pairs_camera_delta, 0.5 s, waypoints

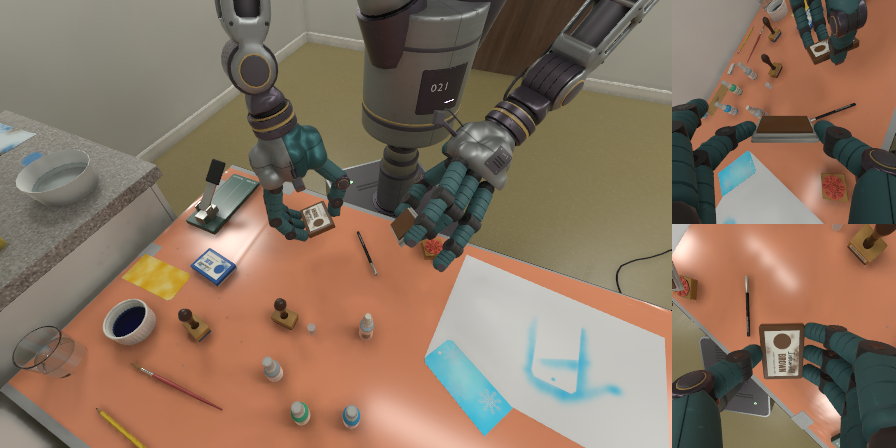R -51 -21 748, 25 67 69, -93 38 -3, 60, tips 0 -47 231, 37 40 234, 0 41 234, -37 41 234. L 158 -8 657, -66 71 27, -4 -39 92, 89, tips 0 61 231, 37 -124 232, 0 -56 234, -37 -125 232. Camera 685, -2 -63 -77

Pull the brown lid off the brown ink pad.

R: position x=-28 y=+47 z=+74 rotation rx=+4.5 ry=-12.1 rz=+8.3 grip=-15 thumb thumb_x=+0 thumb_y=+27 thumb_z=-8 index index_x=+0 index_y=-14 index_z=-4 middle middle_x=+0 middle_y=-15 middle_z=-4 ring ring_x=+0 ring_y=-14 ring_z=-4 | L: position x=+0 y=+0 z=+0 grip=-15 thumb thumb_x=+0 thumb_y=-30 thumb_z=-6 index index_x=+0 index_y=+0 index_z=+0 middle middle_x=+0 middle_y=+43 middle_z=-11 ring ring_x=+0 ring_y=+0 ring_z=+0
